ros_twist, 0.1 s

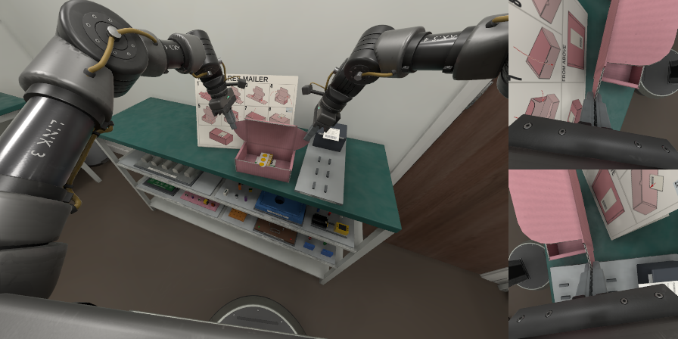R 649 -126 138, 9 30 -95, 98 -17 4, 2. L 698 148 136, -1 -31 -95, -98 17 -5, 2. Base. Head 6 46. Camera 131 9 484, 70 7 -71, 11 -99 0

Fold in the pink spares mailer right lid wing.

right_twist: {linear: {x: -0.015, y: 0.003, z: -0.001}, angular: {x: 0.01, y: 0.01, z: -0.35}}
right_gripper: {position: 0.000}
left_twist: {linear: {x: -0.017, y: 0.000, z: 0.004}, angular: {x: 0.01, y: 0.02, z: 0.31}}
left_gripper: {position: 0.000}
cmd_vel: {linear: {x: 0.000, y: 0.000}, angular: {z: 0.00}}
head: {pan: 0.00, tilt: 0.00}
